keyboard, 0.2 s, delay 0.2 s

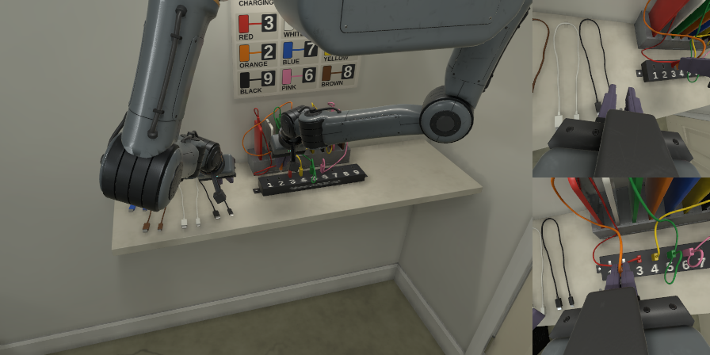R 51 629 1023, -15 86 48, 96 1 29, 7. L -106 623 925, 16 75 64, 98 -18 -4, 20. Base. Camera 1514, 1 56 83, 100 -1 0

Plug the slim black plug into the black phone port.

R> f1 x7 L> d1 f9 s2 k7 q3 j1
